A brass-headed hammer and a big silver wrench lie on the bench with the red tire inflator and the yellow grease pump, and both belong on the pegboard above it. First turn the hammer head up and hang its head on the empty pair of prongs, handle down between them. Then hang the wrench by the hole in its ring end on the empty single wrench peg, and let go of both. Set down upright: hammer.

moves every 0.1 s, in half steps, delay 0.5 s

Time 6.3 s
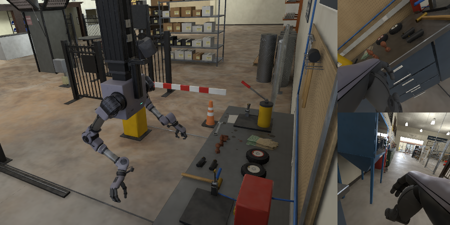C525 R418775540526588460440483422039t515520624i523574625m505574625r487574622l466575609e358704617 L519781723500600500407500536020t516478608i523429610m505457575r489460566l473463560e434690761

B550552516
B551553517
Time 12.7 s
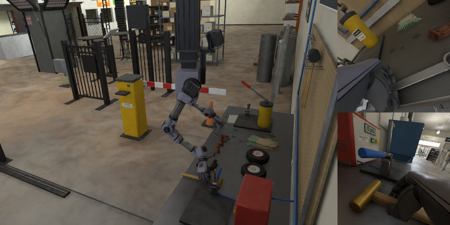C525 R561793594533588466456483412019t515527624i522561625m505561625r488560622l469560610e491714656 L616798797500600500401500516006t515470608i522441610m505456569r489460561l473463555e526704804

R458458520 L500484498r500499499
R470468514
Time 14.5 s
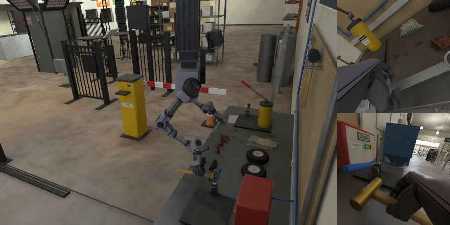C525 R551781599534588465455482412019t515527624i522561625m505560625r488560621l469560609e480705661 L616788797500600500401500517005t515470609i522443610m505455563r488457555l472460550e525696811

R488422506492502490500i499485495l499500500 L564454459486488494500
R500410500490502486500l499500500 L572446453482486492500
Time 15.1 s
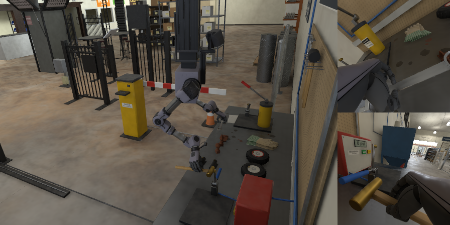C525 R547772601536585462453482414019t515527624i522561625m505560625r488560621l469560609e475701664 L625782791503600493401504510006t515470609i522443610m505455563r488457555l472460550e527698811

R562422471486500480500 L570434455480486490500
R564424471488500480500 L568434459480486490500
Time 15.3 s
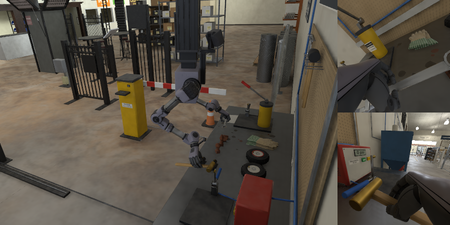C525 R548762600541582459451481415019t515527624i522561625m505560625r488560621l469560609e472697667 L633776786507599487400507504006t515470609i522443610m505455563r488457555l472460550e530701810

R566424471488500480500 L568432459480488490500
R566426473488500482500 L566432461480488490500
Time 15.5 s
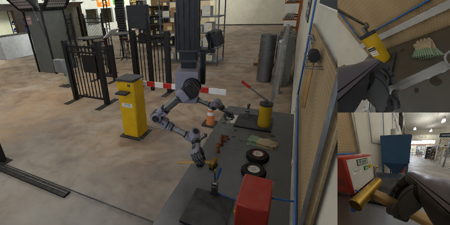C525 R553752598546577455449481416019t515527624i522561625m505560625r488560621l469561609e471696667 L641770781511598481401511499006t515470609i522443610m505455563r488457555l472460550e534703808

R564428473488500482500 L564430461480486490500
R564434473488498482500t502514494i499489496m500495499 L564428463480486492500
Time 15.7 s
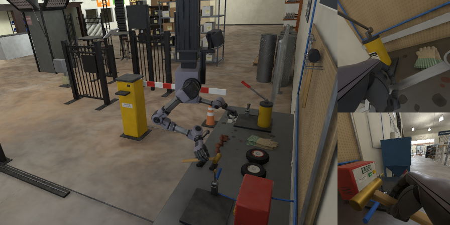C525 R559744595551571452448481417019t515527624i522561625m505560625r488560621l469561609e473698666 L649763776515595474401513492006t515470609i522443610m505455563r488457555l472460550e538706806

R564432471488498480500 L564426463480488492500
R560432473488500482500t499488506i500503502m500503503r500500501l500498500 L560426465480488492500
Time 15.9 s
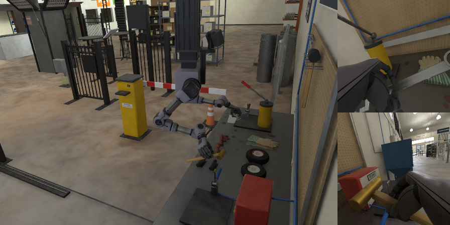C525 R566736592556565449446481418019t515527624i522561625m505560625r488560621l469561609e476702664 L656756771520593468402516486006t515470609i522443610m505455563r488457555l472460550e542709803

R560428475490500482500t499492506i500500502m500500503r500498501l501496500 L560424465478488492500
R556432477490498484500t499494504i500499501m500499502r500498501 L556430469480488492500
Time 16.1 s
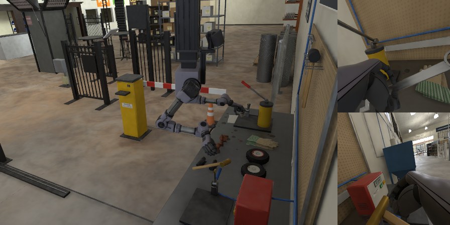C525 R573727589560559446445481419000t516546618i521554623m505554622r488557620l469561609e481706662 L663748767525589462404518481006t515470609i522443610m505455563r488457555l472460550e547712800

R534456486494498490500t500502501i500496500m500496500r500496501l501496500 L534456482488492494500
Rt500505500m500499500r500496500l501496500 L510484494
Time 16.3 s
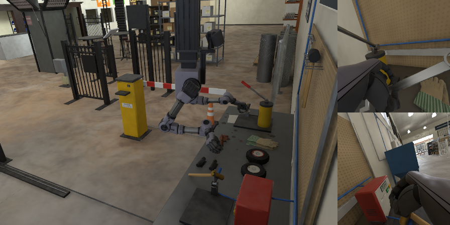C525 R580720586564552444444481419000t516546619i521554624m505552622r488556620l469561609e486711658 L670740763529585457405519474006t515470609i522443610m505455563r488457555l472460550e552715796

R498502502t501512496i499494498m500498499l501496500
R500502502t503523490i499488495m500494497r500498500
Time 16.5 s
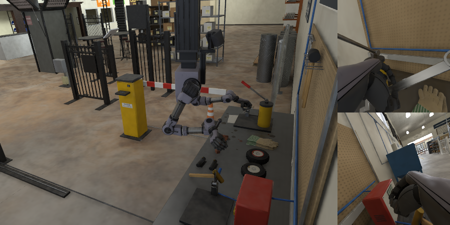C525 R587712583567545442443481420000t516543621i521555624m505553624r488557621l469560609e493715654 L677732759534581452407520469006t515470609i522443610m505455563r488457555l472460550e558717792

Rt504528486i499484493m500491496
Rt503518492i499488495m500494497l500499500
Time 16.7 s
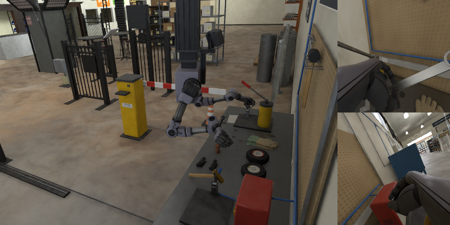C525 R593705581570539441443482420000t515538624i521554625m505552625r489555621l470557609e499718651 L683725756538576448409520464005t515470609i522443610m505455563r488457555l472460550e564719788

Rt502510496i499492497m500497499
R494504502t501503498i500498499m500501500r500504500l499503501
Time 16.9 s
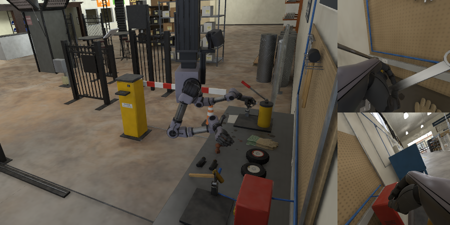C525 R593704581570539441443482420000t515541624i521552625m505551625r489552622l470555609e501719649 L683725756538576448409520463006t515470609i522443610m505455563r488457555l472460550e565719787

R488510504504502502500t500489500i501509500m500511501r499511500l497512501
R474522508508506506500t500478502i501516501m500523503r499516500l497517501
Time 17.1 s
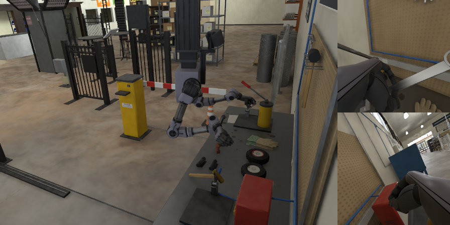C525 R593704581571539441443482420000t514545623i521552625m505551625r489551622l471553609e501719649 L683725755538576448409520463005t515470609i522443610m505455563r488457555l472460550e565719787

R460536512510508508500t500476502i502518501m500517501r498518500l496518500
R444548517512510510500i501516500m500512499r499512500
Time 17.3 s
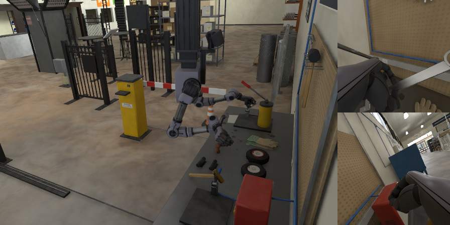C525 R593704581571539441443482420000t514545623i521552625m505550625r489551622l471552609e501719650 L683725755538576448409520463006t515470609i522443610m505455563r488457555l472460550e565719787

R436558521514512510500i501508499m500505498r499507500l499506499 Lt502488493i499506498
R436562519516512512500r500503500
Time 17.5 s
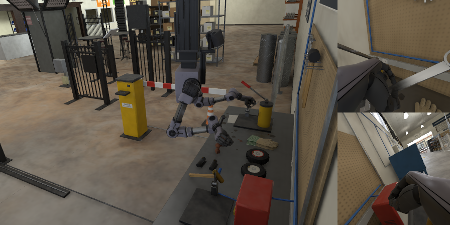C525 R592705581570539441443482420000t514544623i521553625m505551625r489553622l471554610e500719650 L683725755538576448409520463005t515470609i522443610m505455563r488457555l472460550e565719787

R436568517518512514500i500501500
R438568515516512512500t501501500i500499500
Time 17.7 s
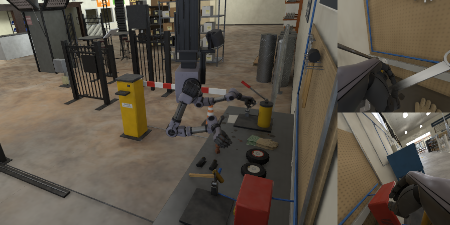C525 R589708582568543441441484421018t514531624i522563626m505565627r488563622l468565610e499718652 L683725755538576448409520463006t515470609i522443610m505455563r488457555l472460550e565719787

R440572513516512512500i500499500
R446574509516512512500
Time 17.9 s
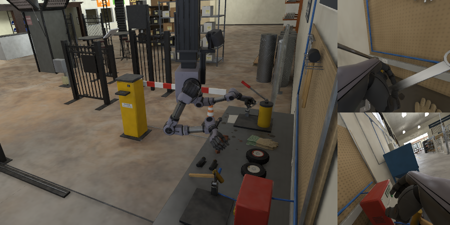C525 R582714584564548440439485422036t514521625i523572626m505571626r487572622l466573610e494716655 L683725755538576448409520463005t515470609i522443610m505455563r488457555l472460550e565719787

R452576504516512512500
R460580500516512512500
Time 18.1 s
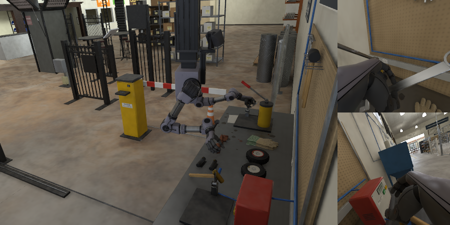C525 R575721586559555441436487424039t514519625i523574625m505573625r487573622l466574609e489712659 L683725756538576448409520463005t514470609i522443611m505455563r488457555l472460550e565719787

R468580494516512512500
R480574488512510510500
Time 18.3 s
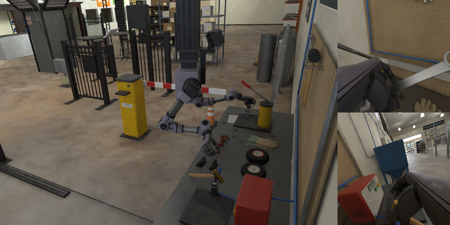C525 R568729588554560441433489427039t515520625i523574625m505574625r487574622l466574609e485709661 L683725756538576448409520463005t514470609i522443611m505455563r488457555l472460550e565719787

R488564488510508508500
R496546490
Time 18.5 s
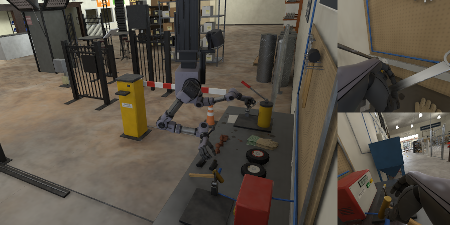C525 R562737588549566443430490429038t515520625i523573625m505574625r487574622l466574609e482707661 L683725755538576448409520463005t514470609i522443611m505455563r488457555l472460550e565719787

R502528492504502502500
R502514494502500502500
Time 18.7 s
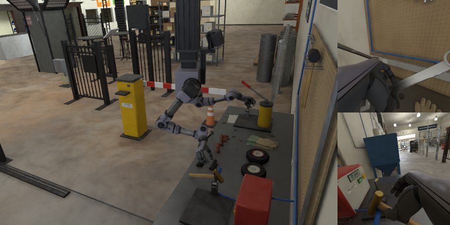C525 R558746588543571445428491431038t515520625i523573625m505574625r487574622l466574609e481706660 L683725756538576448409520463005t514470609i522442611m505455563r488457555l472460550e565719787

hold
R500500500 L500498500
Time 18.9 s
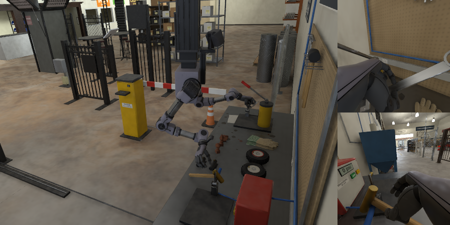C525 R556754587539575446426491434038t515520625i523573625m505574625r487574622l466574609e481707657 L683725755538576448409520463005t514470609i522442611m505455563r488457555l472460550e565719787

hold
hold
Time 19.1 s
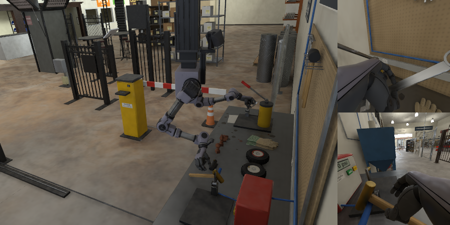C525 R556758586538576447425492434038t515520625i523573625m505574625r487574622l466574609e482708655 L683725755538576448409520463005t514470609i522442611m505455563r488457555l472460550e565719787

hold
hold
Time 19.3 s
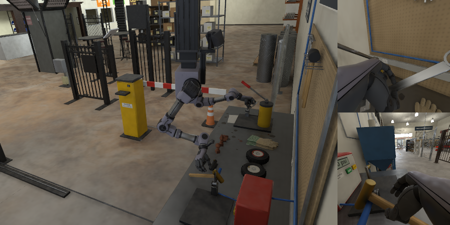C525 R556760585537577448425491434038t515520625i523573625m505574625r487574622l466574609e483709654 L683725755538576448409520463005t514470609i522442611m505455563r488457555l472460550e565719787

R502500502
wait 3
R504506494 Lt504489494i499507496
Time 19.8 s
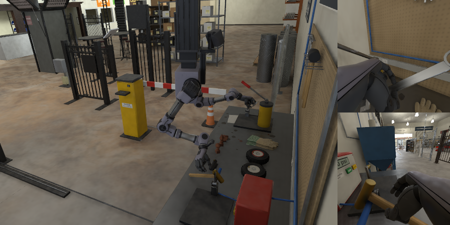C525 R556760585537577448425491434038t515520625i523573625m505574625r487574622l466574609e483709654 L683725755538576448409520463005t514470609i522442611m505455563r488457555l472460550e565719787

R508512484502502500500
R512520474
